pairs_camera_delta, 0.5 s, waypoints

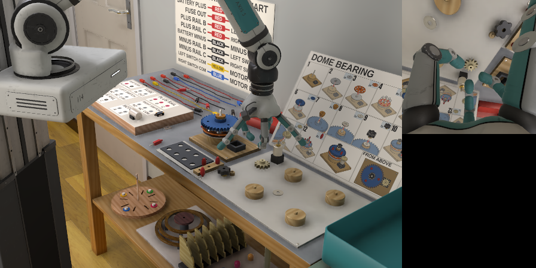R 159 25 1347, 0 90 43, -10 -42 90, 36, tips 0 -26 133, 111 -36 131, 15 21 133, -15 21 133, -112 -36 129. Base. Camera 682, 0 -91 -42

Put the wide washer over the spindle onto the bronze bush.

position x=+42 y=+75 z=-68 rotation rx=-0.2 ry=-11.0 rz=-5.1 grip=-1 thumb thumb_x=+0 thumb_y=+0 thumb_z=+0 index index_x=+2 index_y=+0 index_z=-1 middle middle_x=+0 middle_y=+0 middle_z=+0 ring ring_x=+0 ring_y=+0 ring_z=+0 little little_x=+0 little_y=+0 little_z=-1
